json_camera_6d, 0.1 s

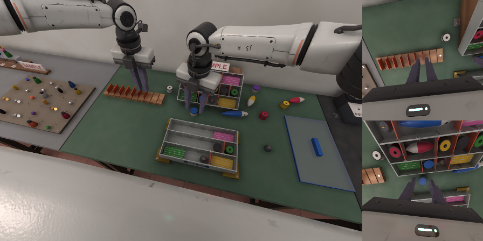R 53 -52 564, 0 55 83, 88 39 -26, 46. L -156 -134 593, 0 55 84, 97 19 -12, 17. Base. Camera 483, 0 -55 -84
{"right": {"position": [0.053, -0.052, 0.564], "rotation": [0.470, -0.738, 0.485, 0.883, 0.390, -0.262], "gripper": 0.046}, "left": {"position": [-0.156, -0.134, 0.593], "rotation": [0.223, -0.816, 0.533, 0.975, 0.186, -0.122], "gripper": 0.017}, "base": [0.000, 0.000, 0.000]}

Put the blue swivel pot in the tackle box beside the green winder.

{"right": {"position": [0.053, -0.047, 0.572], "rotation": [0.470, -0.738, 0.484, 0.883, 0.389, -0.263], "gripper": 0.046}, "left": {"position": [-0.156, -0.134, 0.593], "rotation": [0.223, -0.815, 0.535, 0.975, 0.187, -0.122], "gripper": 0.017}, "base": [0.000, 0.000, 0.000]}
